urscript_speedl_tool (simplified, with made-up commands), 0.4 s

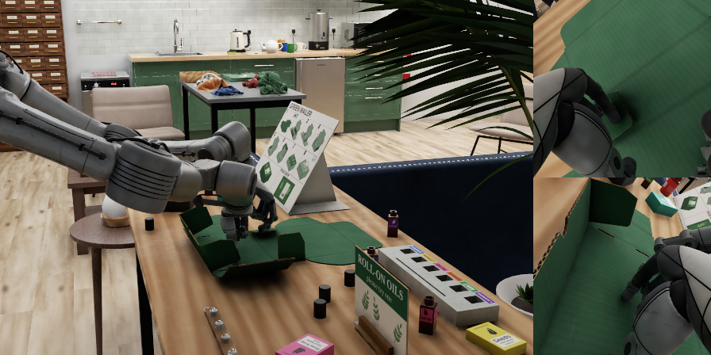R -86 557 1415, 1 100 2, -6 -2 100, 45, tips 11 3 128, 17 84 131, 7 47 80, -11 44 71. L -47 541 1534, -30 95 -10, -90 -32 -31, 27, tips 15 -20 122, 17 -81 123, 7 -47 80, -11 -43 71. Base. Camera 571, 0 26 97, 100 1 0

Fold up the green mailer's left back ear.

right: speedl(in_tool([0.000, 0.001, 0.000, 0.00, 0.00, 0.00]), a=5)
right: rq_move(109)
right: set_thumb([0.000, 0.000, 0.000])
right: set_index([-0.001, 0.008, -0.003])
right: set_middle([0.000, 0.000, 0.000])
right: set_ring([0.000, 0.000, 0.000])
left: speedl(in_tool([0.011, -0.007, 0.020, -0.05, 0.00, 0.00]), a=5)
left: rq_move(188)
left: set_thumb([0.000, 0.000, 0.000])
left: set_index([0.001, -0.002, 0.002])
left: set_middle([0.000, 0.000, 0.000])
left: set_ring([0.000, 0.000, 0.000])
set_base([0.000, 0.000, 0.000])
